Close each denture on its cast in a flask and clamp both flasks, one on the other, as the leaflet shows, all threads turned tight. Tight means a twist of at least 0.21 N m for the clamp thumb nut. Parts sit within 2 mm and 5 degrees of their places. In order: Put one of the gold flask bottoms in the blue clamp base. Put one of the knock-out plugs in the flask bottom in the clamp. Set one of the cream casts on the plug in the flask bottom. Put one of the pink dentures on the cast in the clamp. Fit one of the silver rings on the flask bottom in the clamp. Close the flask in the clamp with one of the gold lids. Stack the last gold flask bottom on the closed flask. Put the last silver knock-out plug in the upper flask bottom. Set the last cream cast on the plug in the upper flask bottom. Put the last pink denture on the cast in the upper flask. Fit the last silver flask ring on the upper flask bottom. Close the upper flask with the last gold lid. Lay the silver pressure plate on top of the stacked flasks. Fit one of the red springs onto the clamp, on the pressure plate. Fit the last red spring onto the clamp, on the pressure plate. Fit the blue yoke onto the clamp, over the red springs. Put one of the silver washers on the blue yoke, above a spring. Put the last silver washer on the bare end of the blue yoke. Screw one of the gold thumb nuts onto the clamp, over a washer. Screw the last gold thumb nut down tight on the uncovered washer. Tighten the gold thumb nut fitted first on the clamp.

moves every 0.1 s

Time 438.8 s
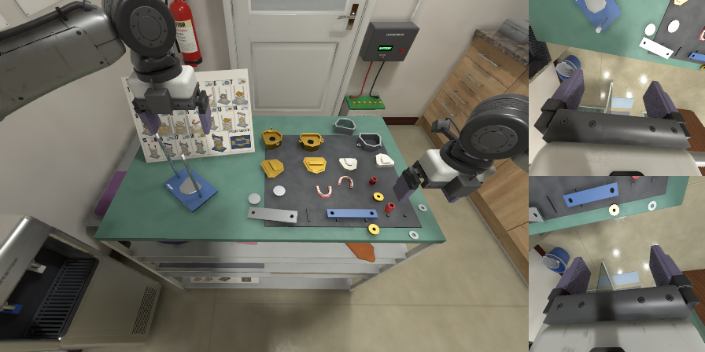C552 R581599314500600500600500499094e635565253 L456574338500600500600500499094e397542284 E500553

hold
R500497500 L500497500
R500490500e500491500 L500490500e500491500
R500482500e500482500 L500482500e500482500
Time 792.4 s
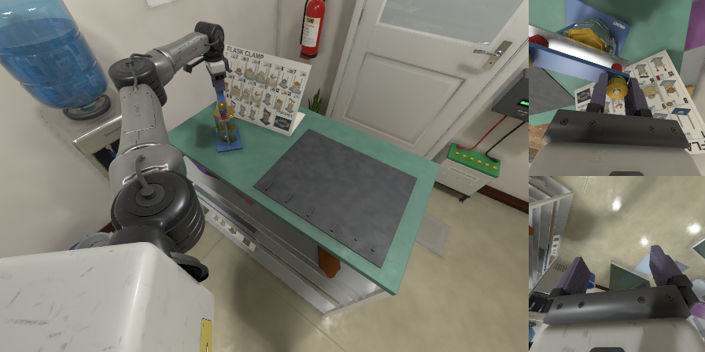C552 R586599161500600500512500401094e532565100 L453618452500600500472500596029e422572376 E583553

L501500500500560500500
L501500500500560500500e500501500
L500500500500560500500
L500500500500559500500e500502501
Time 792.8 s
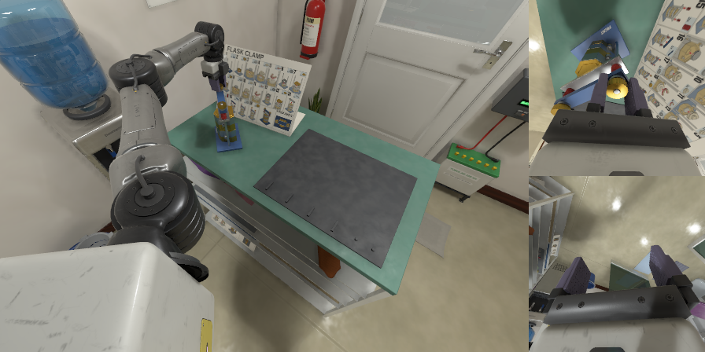C552 R586599161500600500512500401094e532565100 L453618452500600500558500582029e422572376 E583553

L500500500500559500500
L500500500500560500500
L500500500500560500500e500500500
L500500500500556500510
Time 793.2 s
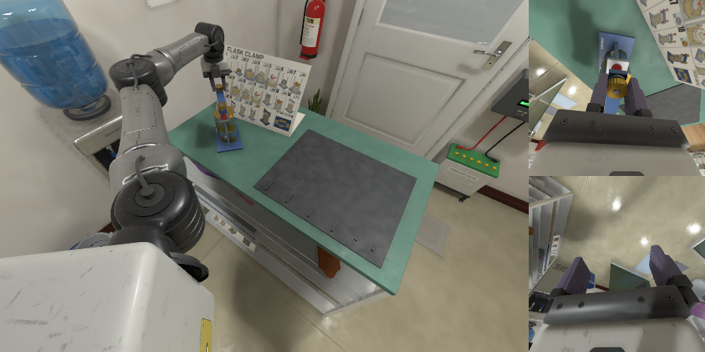C552 R586600161500600500512500401094e532565100 L453619452500600500598500518029e422572376 E583553

L500500500500535500500
L500500500500512500500
hold
hold
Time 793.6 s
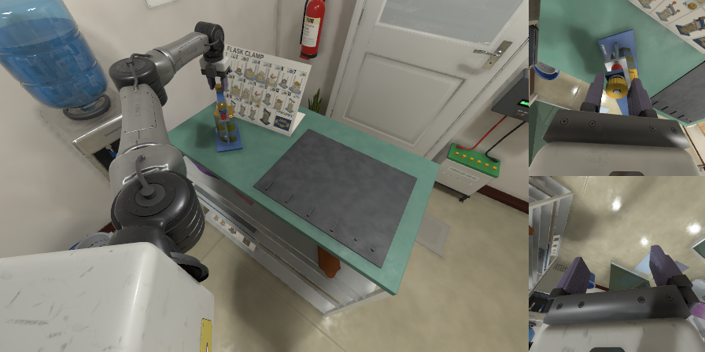C552 R586599161500600500512500401094e532565100 L453618452500600500597500476039e422572376 E583553

hold
hold
hold
L500500500500476500500e500504501
L500500500500451500500
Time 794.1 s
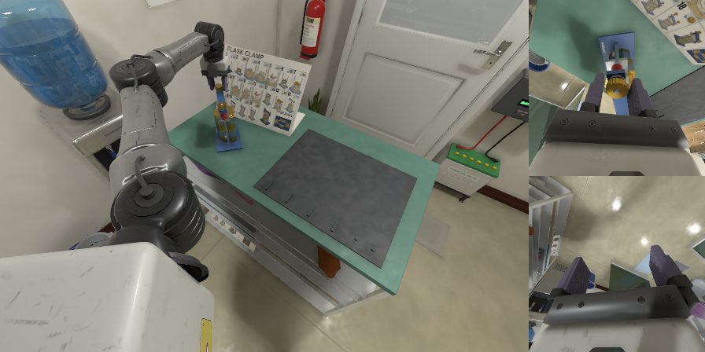C552 R586599161500600500512500401094e532565100 L453618452500600500600500500039e422573376 E583553

L500500500500441500500
L500500500500441500500e500501501
L500500500500441500500
L500500499500440500500
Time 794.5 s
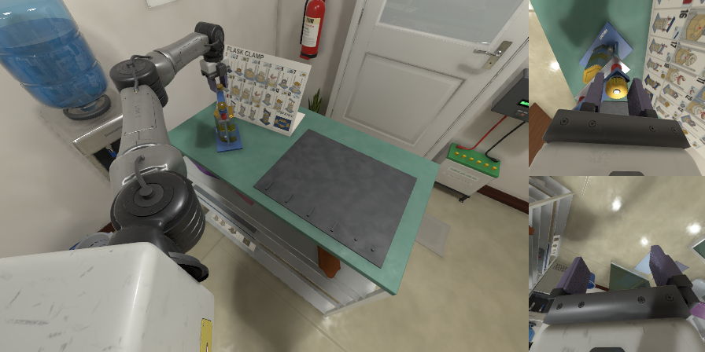C552 R586599161500600500512500401094e532565100 L453618452500600500563500578039e422573376 E583553

L500500500500440500500e499500499
L500500500500440500500
L501500500500440500500
L500500500500441500500e499501499
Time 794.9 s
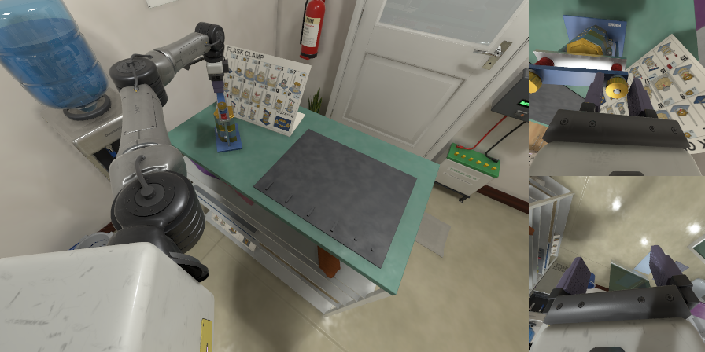C552 R586599161500600500512500401094e532565100 L453618452500600500478500598039e422572376 E583553

L500500500500441500500
L500500500500440500500
L500500500500440500500e500502501
L500500500500441500500
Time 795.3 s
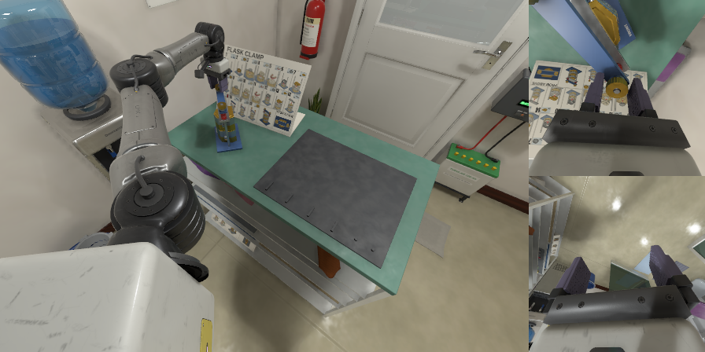C552 R586599161500600500512500401094e532565100 L453618452500600500410500544039e423573376 E583553

L500500500500441500500
L500500500500441500500e500501501
L500500500500440500500
L500500500500440500500
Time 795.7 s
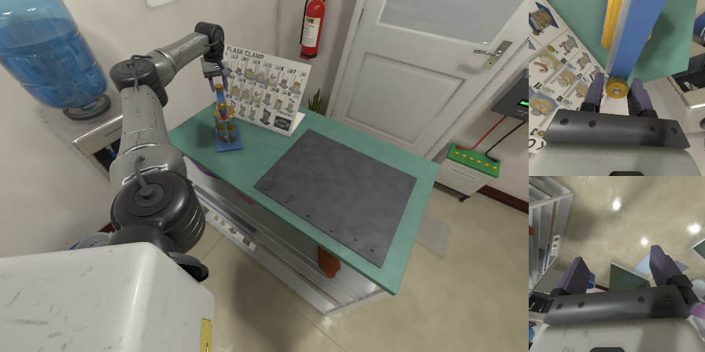C552 R586599161500600500512500401094e532565100 L453618452500600500409500458039e422573376 E583553

L500500500500441500500e500500501
L500500500500441500500
L500500500500441500500
L500500500500441501500e501500501
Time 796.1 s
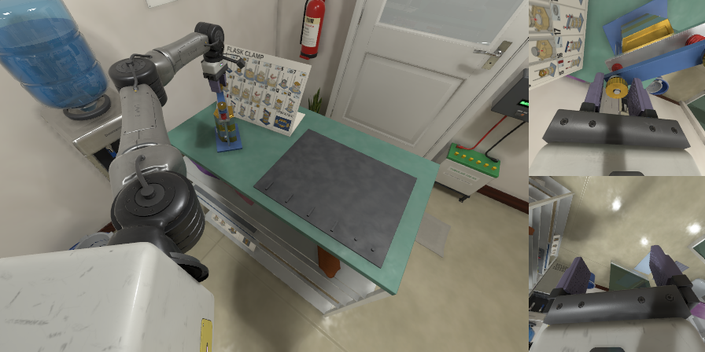C552 R586599161500600500512500401094e532565100 L453618452500600500475500403039e422572376 E583553

L500499500500440500500
L500500500500440500500
L499500500500441500500e499501499
L500500500500445500482
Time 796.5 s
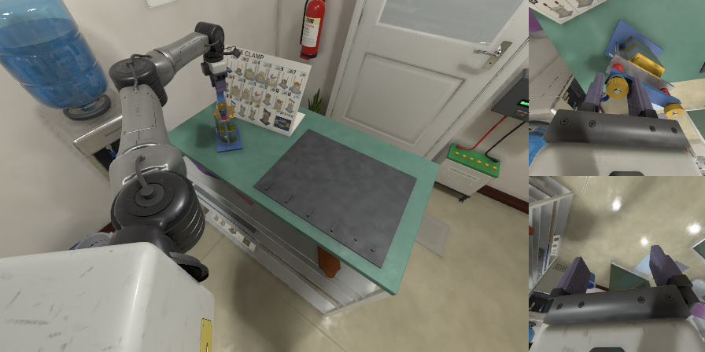C552 R586599161500600500512500401094e532565100 L453618452500600500559500420039e422572376 E583553

L500500500500465500500
L501500500500487500500
hold
L500500500
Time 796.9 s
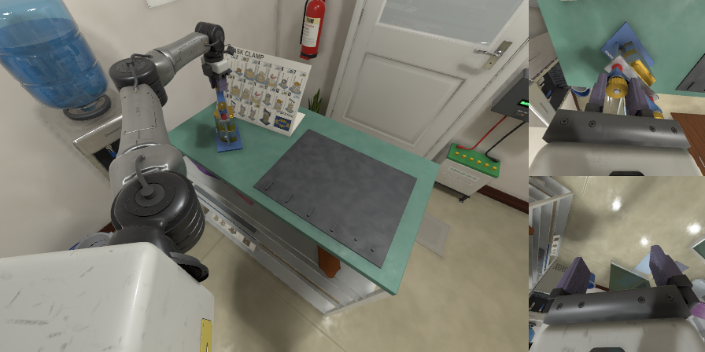C552 R586599161500600500512500401094e532565100 L453618452500600500575500434031e422572376 E583553

hold
L500500500500505500500
L500500500500525500500
L500500500500547500500e500503501
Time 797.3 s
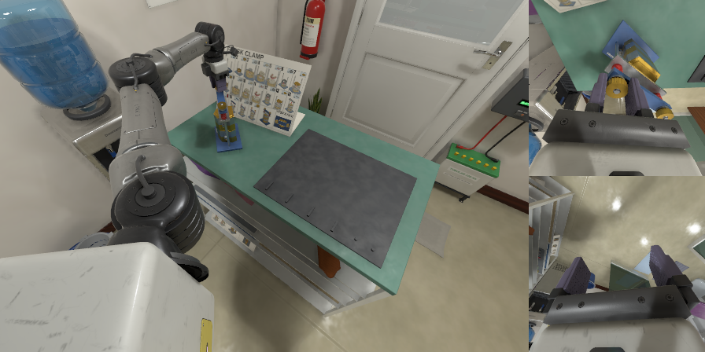C552 R586599161500600500512500401094e532565100 L453618452500600500556500417031e422572376 E583553

L500500500500557500500
L500500500500559500500
L500500500500560500500e500501501
L500500500500560500500
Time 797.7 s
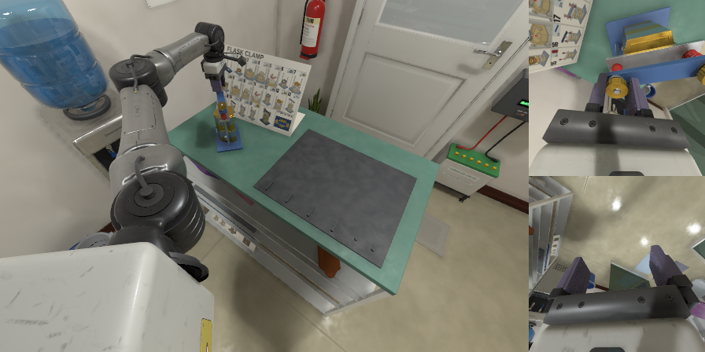C552 R586599161500600500512500401094e532565100 L453618452500600500471500404031e422572376 E583553

L500500500500559500500
L500500500500559500500e500501501
L500500500500560500500
L500500500500560500500
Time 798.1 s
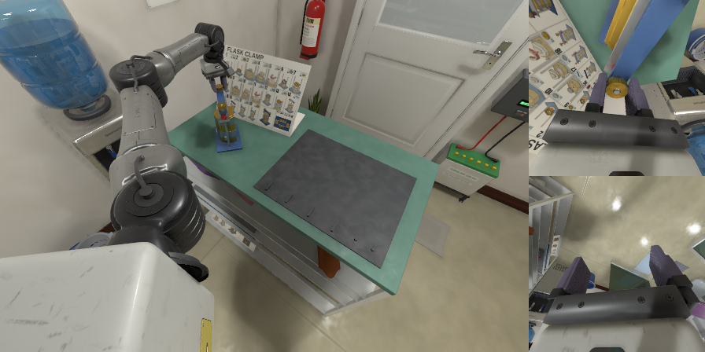C552 R586600161500600500512500401094e532565100 L453619452500600500407500463031e422573376 E583553

L500500500500560500500e500501500
L500500500500559500500
L500500500500559500500
L500500500500560500500e500500500
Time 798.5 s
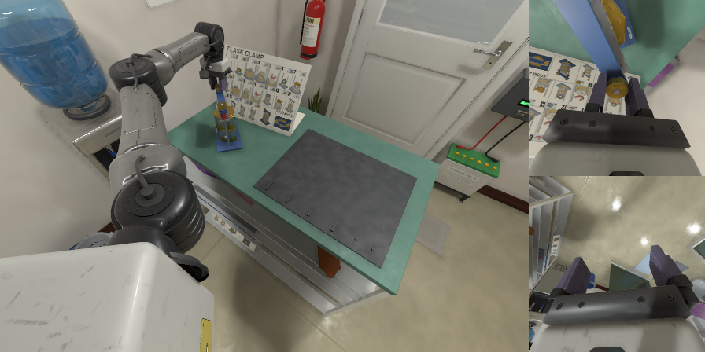C552 R586599161500600500512500401094e532565100 L453618452500600500412500548031e422572376 E583553

L500500500500560500500
L500500500500560500500e500502500
L500500500500560500500
L500500500500560500500
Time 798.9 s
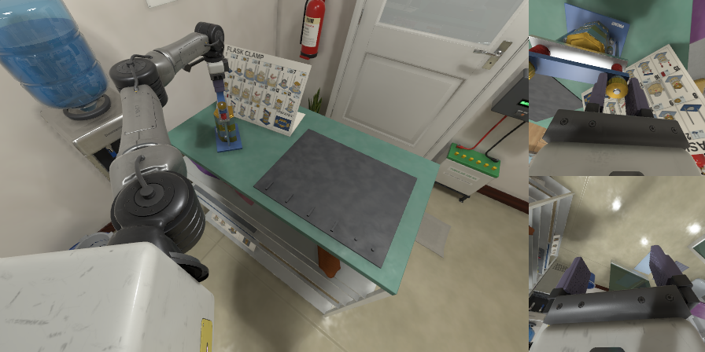C552 R586599161500600500512500401094e532565100 L453618452500600500483500599031e422572376 E583553

L500500500500559500500e500500500
L500500500500559500500
L500500500500560500500e499502499
L500500500500560500500
